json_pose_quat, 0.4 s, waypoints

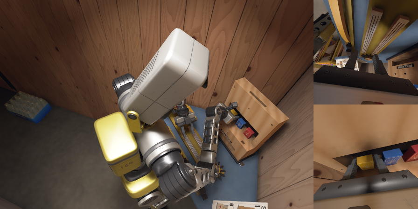R 586 0 167, 83 -4 -55, -5 -100 0, 50. L 318 41 84, -3 -64 -77, 100 -5 0, 44. Base. Camera -68 -329 1018, 27 55 -79, 89 -45 -1
{"right": {"position": [0.586, 0.000, 0.167], "rotation": [0.012, 0.881, -0.021, 0.472], "gripper": 0.050}, "left": {"position": [0.318, 0.041, 0.084], "rotation": [0.236, 0.682, 0.647, -0.248], "gripper": 0.044}, "base": [0.000, 0.000, 0.000]}

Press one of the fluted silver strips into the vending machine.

{"right": {"position": [0.572, 0.001, 0.177]}}
